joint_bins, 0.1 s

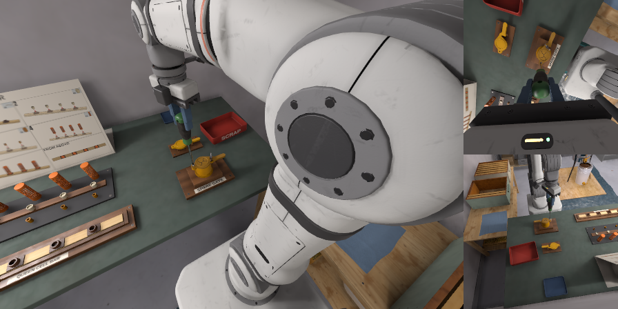R joints -5 -10 108 0 82 -110, 400 27 265, 0 0 -100, -91 -42 0, 31. Torso joints 390. Camera -7 107 562, 59 -33 -73, -49 -87 0

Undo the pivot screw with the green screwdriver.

128 129 127 128 130 84 0 128
